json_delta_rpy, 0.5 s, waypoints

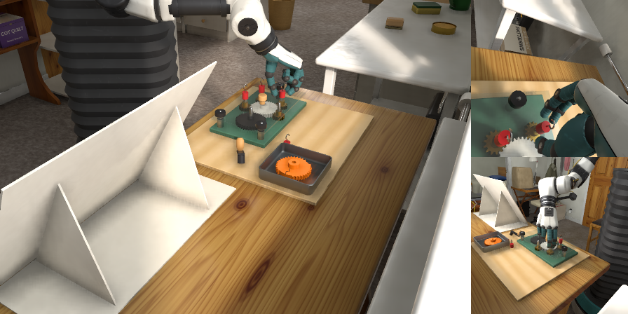R 459 -402 71, 0 0 -100, 95 31 0, 25, tips 15 27 124, 24 67 125, 7 67 125, -10 41 58, -22 41 52. Base. Camera 305 -1421 550, 3 83 -56, 100 -3 1

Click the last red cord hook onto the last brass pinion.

{"arm": {"position": {"x": -3.7, "y": -52.1, "z": 44.4}, "rotation": {"roll": 0.0, "pitch": -0.1, "yaw": -5.8}, "grip": 0.30, "thumb": {"thumb_x": 0.0, "thumb_y": -2.8, "thumb_z": -0.1}, "index": {"index_x": 0.0, "index_y": 1.3, "index_z": 0.0}, "middle": {"middle_x": 0.0, "middle_y": 1.8, "middle_z": 0.0}, "ring": {"ring_x": 0.0, "ring_y": -1.0, "ring_z": 5.6}, "little": {"little_x": 1.2, "little_y": -1.2, "little_z": 7.8}}, "base": {"forward": 0.1, "left": -0.1, "turn_left": 0.0}}
